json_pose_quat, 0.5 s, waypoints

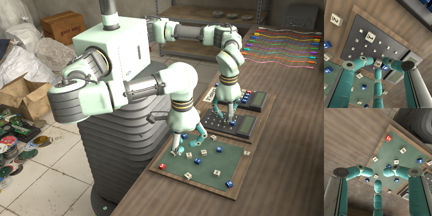R 473 -300 139, 0 0 -100, -1 100 0, 26, tips 0 -21 133, 18 10 133, -18 10 133. L 511 -2 63, 0 0 -100, 47 88 0, 27, tips 0 21 147, 19 -10 146, -19 -11 146. Base. Camera 769 -892 744, -43 70 -57, 88 47 -8
{"right": {"position": [0.473, -0.300, 0.139], "rotation": [0.001, -0.005, 1.000, 0.001], "gripper": 0.026, "thumb": [0.000, -0.021, 0.133], "index": [0.018, 0.010, 0.133], "middle": [-0.018, 0.010, 0.133]}, "left": {"position": [0.511, -0.002, 0.063], "rotation": [0.000, -0.241, -0.970, 0.000], "gripper": 0.027, "thumb": [0.000, 0.021, 0.147], "index": [0.019, -0.010, 0.146], "middle": [-0.019, -0.011, 0.146]}, "base": [0.000, 0.000, 0.000]}

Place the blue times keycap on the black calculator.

{"right": {"index": [0.018, 0.011, 0.132], "middle": [-0.018, 0.011, 0.132]}, "left": {"position": [0.428, 0.174, 0.073], "rotation": [0.001, -0.132, -0.991, 0.002], "thumb": [0.000, 0.021, 0.146], "index": [0.018, -0.010, 0.146]}}
